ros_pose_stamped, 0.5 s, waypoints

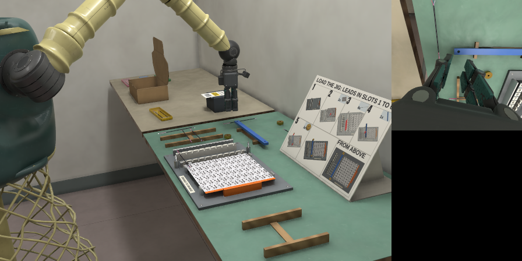R 827 -367 98, -1 0 -100, -73 -69 1, 30. Base. Camera -598 -1501 642, 68 65 -33, 67 -74 -7
pose: {position: {x: 0.8270, y: -0.3670, z: 0.0985}, orientation: {x: 0.918, y: -0.396, z: -0.005, w: 0.002}}
gripper: {position: 0.0295}
base: {forward: 0.0000, left: 0.0000, turn_left: 0.000}

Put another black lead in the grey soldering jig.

pose: {position: {x: 0.9144, y: -0.3454, z: 0.0618}, orientation: {x: 0.965, y: -0.263, z: -0.002, w: 0.000}}
